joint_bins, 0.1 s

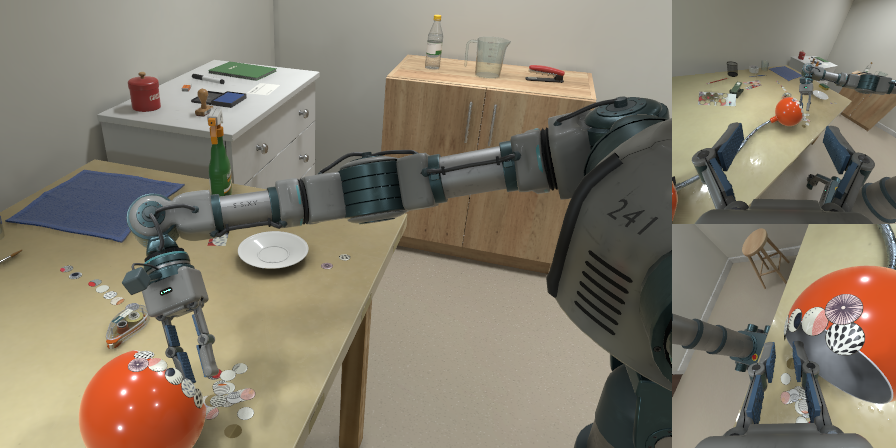R joints 72 6 -62 35 -75 99 -69, 556 -5 124, -47 58 -66, 88 25 -41, 22. L joints 10 57 28 100 -60 78 -37, 461 415 359, 53 -82 -22, -80 -57 19, 96. Torso joints 344. Base. Camera 273 540 685, 16 -86 -49, -98 -19 2

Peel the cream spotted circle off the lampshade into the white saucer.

127 128 128 129 128 127 128 59 128 128 128 128 128 128 128 255 128 128 128 128
